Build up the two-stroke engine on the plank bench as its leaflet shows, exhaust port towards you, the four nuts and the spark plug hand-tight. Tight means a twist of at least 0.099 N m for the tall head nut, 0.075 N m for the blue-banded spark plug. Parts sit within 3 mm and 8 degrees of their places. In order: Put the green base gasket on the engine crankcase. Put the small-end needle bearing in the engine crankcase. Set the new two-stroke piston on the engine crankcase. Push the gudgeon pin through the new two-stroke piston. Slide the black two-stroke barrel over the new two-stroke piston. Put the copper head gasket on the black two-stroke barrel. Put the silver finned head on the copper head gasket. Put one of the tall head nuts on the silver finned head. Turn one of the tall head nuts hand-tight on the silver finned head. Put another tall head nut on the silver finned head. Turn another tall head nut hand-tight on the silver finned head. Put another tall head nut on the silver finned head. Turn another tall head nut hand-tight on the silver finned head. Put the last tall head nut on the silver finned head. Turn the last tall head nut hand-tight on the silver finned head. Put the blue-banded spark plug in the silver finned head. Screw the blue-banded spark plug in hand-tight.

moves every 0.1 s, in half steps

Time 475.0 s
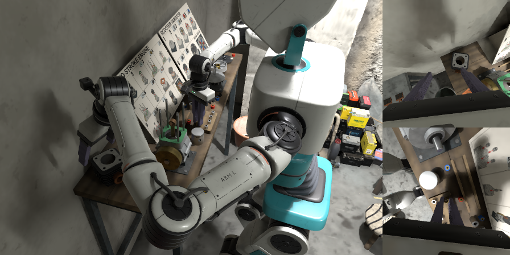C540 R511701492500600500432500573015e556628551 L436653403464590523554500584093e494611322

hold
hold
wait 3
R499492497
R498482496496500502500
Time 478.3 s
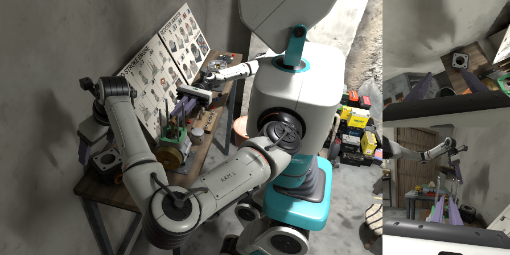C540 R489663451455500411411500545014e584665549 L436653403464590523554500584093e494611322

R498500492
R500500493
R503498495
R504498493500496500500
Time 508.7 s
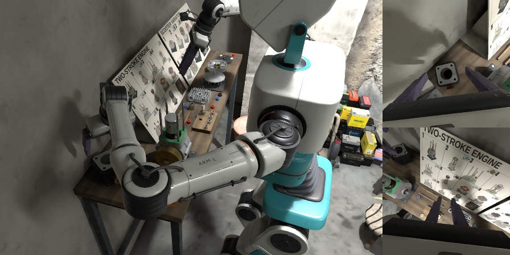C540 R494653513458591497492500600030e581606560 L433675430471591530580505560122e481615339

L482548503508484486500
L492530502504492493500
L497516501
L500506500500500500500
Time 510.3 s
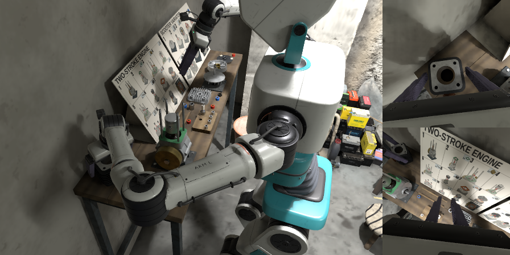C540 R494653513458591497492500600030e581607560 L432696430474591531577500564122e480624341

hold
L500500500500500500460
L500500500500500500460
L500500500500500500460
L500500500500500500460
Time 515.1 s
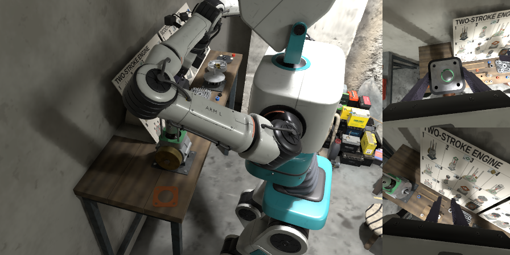C540 R494653513458591497492500600030e581606560 L486633447461591512529500596098e483581370

L503502499
L503500499
L503498499
hold
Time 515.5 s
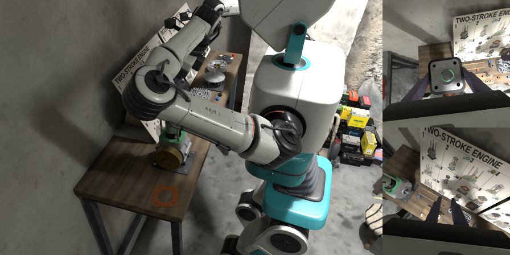C540 R494653513458591497492500600030e581606560 L486635447461591512529500596098e483582370

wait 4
L504490500
hold
hold
hold
L503494499
L503500499
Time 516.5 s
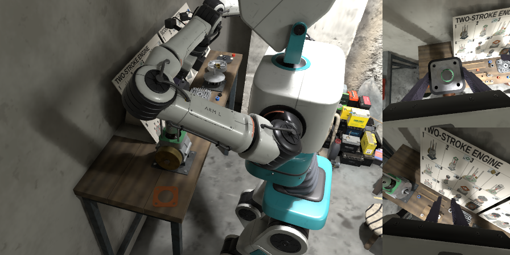C540 R494653513458591497492500600030e581606560 L486635447461591512529500596098e483582371

L503510499
L503518499
L503522499
L503522499
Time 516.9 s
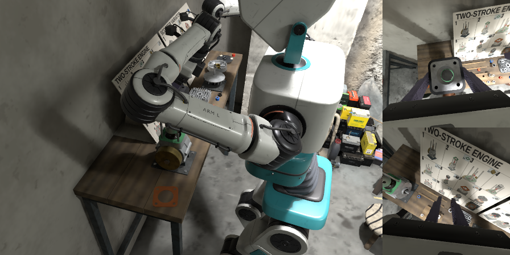C540 R494653513458591497492500600030e581606560 L486640447461591512529500596098e481584371

L503524499e496508500
L503524499e495508497
L503524499e496508500
L503524499e494510501
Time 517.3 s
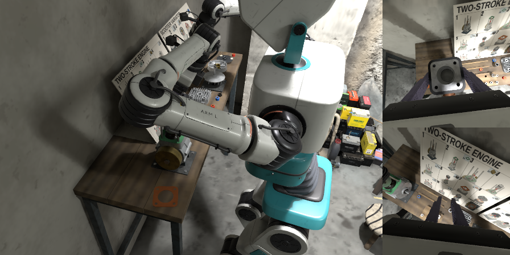C540 R494653513458591497492500600030e581607560 L486648447461591512529500596098e480587371

L503524499e494510501
L503524499e494510501
L503522499e496510502
L503522499e495510504
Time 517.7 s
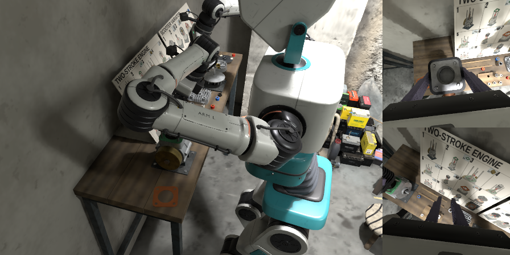C540 R494653513458591497492500600030e581607560 L486655447461591512529500596098e479590372

L503522499e495510504
L503520499e496508502
L503518499e496508502
L504512500e497504501
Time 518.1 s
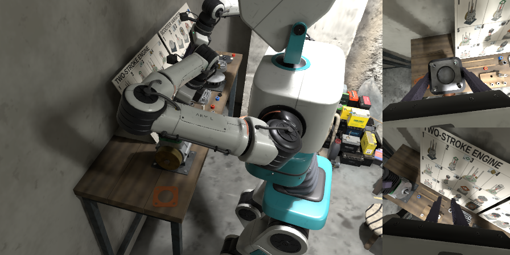C540 R494653513458591497492500600030e581606560 L486662447461591512529500596098e477593373

L503504499e499502502
L503498499
hold
hold
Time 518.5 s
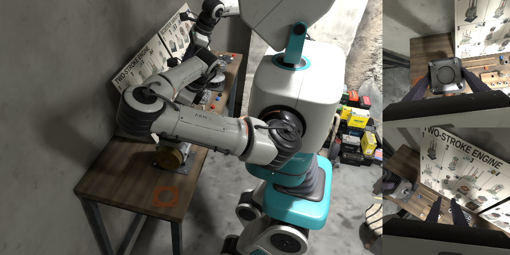C540 R494653513458591497492500600030e581606560 L486664447461591512529500596098e477594373

hold
L500498500500500500520
hold
hold
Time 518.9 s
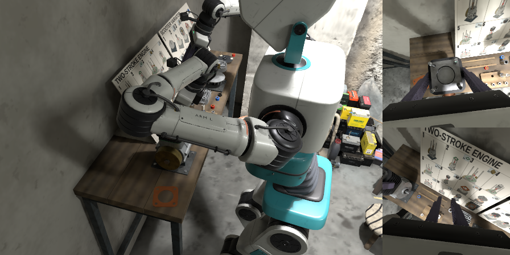C540 R494653513458591497492500600030e581606560 L486664447461591512529500596098e477595373

hold
hold
hold
L501504498500500500500
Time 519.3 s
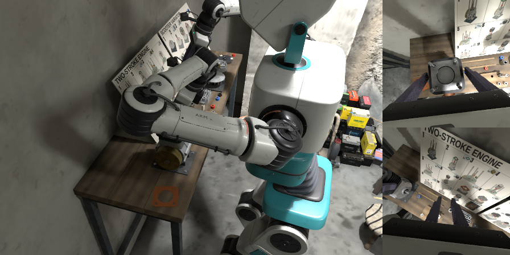C540 R494653513458591497492500600030e581606560 L486663447461591512529500596118e477594373

hold
hold
hold
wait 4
L500490500
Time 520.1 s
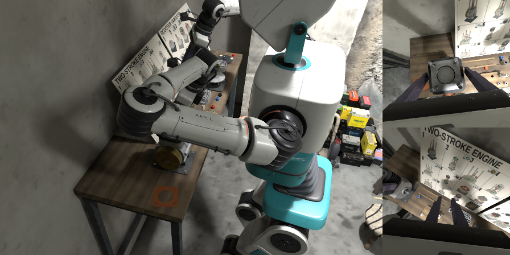C540 R494653513458591497492500600030e581606560 L486664447461591512529500596118e477595373

L500474500
L500448500
L499428497500500500476e517460485
L497420486504498500500e518462464
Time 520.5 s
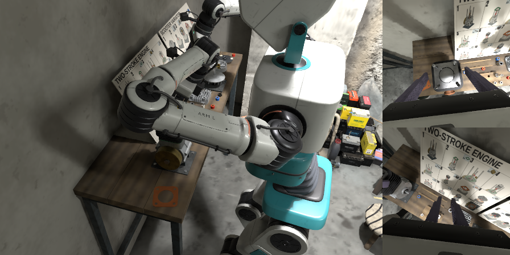C540 R494653513458591497492500600030e581606560 L486653447461591512529500596118e479589371

L494424472512498500500
L491448447517496499500
L487476423519492496500
L486506406517488487500
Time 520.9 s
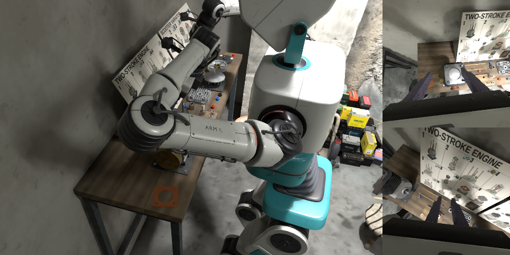C540 R494653513458591497492500600030e581607560 L484641436461589522526488596094e483590351

L485532399510488480500
L488560405500486474500
L493580418491484469500
L496596434482484465500
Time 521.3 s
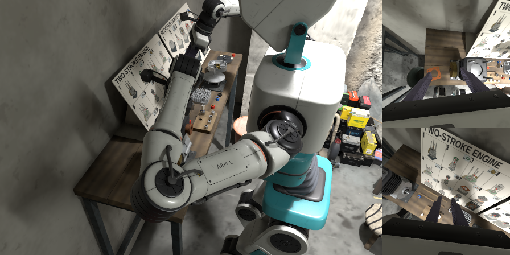C540 R494653513458591497492500600030e581607560 L481653415476595521512482598094e490605328

L500608448476486466500e496534495
L503614462476488471500e485530512
L503616473479492477500e481528519
L502612482487496487500
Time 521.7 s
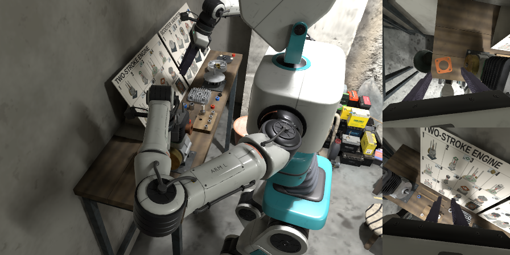C540 R494653513458591497492500600030e581606560 L482678406498600503501497600094e488612329

L501604491495498497500
L500584496
L500562500
L499538502
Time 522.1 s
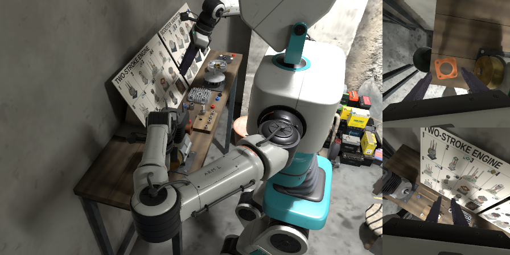C540 R494653513458591497492500600030e581607560 L482698405500600500500500600094e487619330

L500520500
L500506500500500500500
L500500500
hold
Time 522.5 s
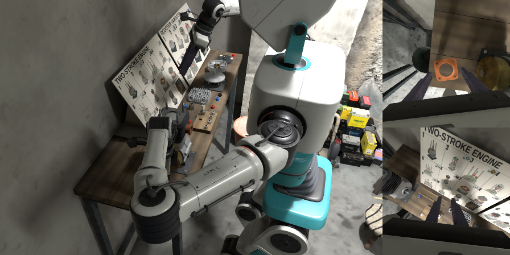C540 R494653513458591497492500600030e581607560 L482700405500600500500500600094e487620330

hold
L500508500
L500516500
L500526500
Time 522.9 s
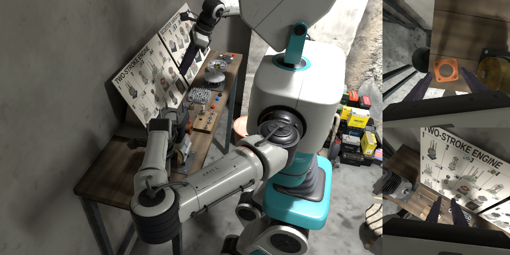C540 R494653513458591497492500600030e581607560 L482703405500600500500500600094e486621331

L498532499
L498526499
L500516500
L500508500
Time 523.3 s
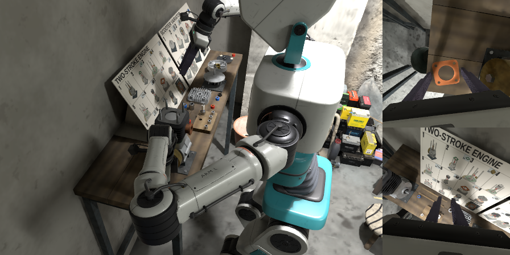C540 R494653513458591497492500600030e581607560 L482707405500600500500500600094e486623331

hold
L500502500500502500460
L500502500500502500460
L500502500500500500460
